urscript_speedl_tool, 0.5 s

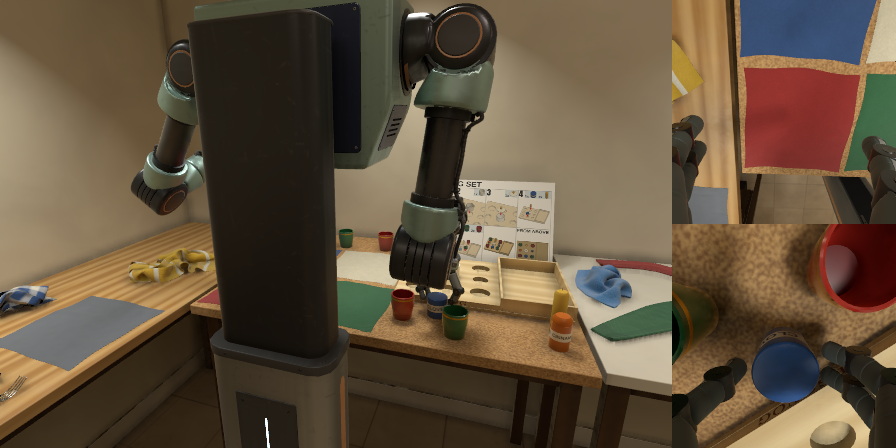R 248 464 902, -4 100 1, -60 -3 80, 62, tips 0 -40 146, 12 39 147, -12 39 147. L -252 287 1158, 1 100 0, 94 -1 -35, 126, tips 0 75 145, 12 -74 147, -12 -74 147. Base. Camera 510, -1 28 96, 100 2 0

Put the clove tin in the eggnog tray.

speedl(in_tool([0.000, 0.000, 0.001, 0.00, 0.00, 0.00]), a=5) # right
rq_move(164) # right
set_thumb([0.000, 0.016, 0.000]) # right
set_index([0.000, -0.014, 0.000]) # right
set_middle([0.000, -0.016, 0.000]) # right
speedl(in_tool([0.000, 0.000, 0.000, 0.00, 0.00, 0.00]), a=5) # left
rq_move(0) # left
set_thumb([0.000, 0.000, 0.000]) # left
set_index([0.000, 0.000, 0.000]) # left
set_middle([0.000, 0.000, 0.000]) # left
set_base([0.000, 0.000, 0.000])
